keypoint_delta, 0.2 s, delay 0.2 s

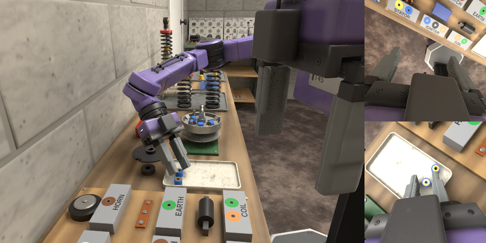R -11 324 509, 43 74 -51, -76 0 -64, 27. L 104 111 210, 0 100 -1, -18 1 98, 94. Base. Camera 352, 0 38 92, 100 1 0

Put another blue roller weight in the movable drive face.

R500498500487500488513500510 L500500500 B500500500
